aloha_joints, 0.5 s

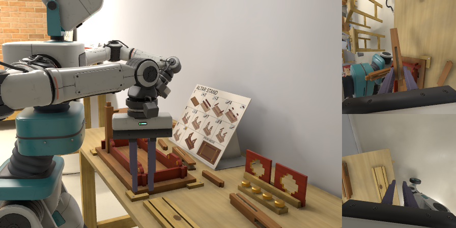R joints 74 96 -69 125 -85 94 -61, 309 -420 157, 0 0 -100, -100 0 0, 25. L joints 103 56 -112 87 -51 109 -30, 337 307 174, -65 -20 -74, 63 40 -66, 30. Torso joints 339. Base. Camera 260 -1156 494, 15 96 -22, 99 -15 1
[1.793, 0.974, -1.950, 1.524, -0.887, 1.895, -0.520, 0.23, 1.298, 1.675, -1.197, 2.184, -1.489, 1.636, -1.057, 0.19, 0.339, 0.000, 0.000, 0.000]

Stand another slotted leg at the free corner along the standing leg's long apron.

[1.756, 0.839, -1.855, 1.552, -0.748, 1.867, -0.693, 0.15, 1.297, 1.675, -1.197, 2.184, -1.489, 1.634, -1.057, 0.19, 0.339, 0.000, 0.000, 0.001]
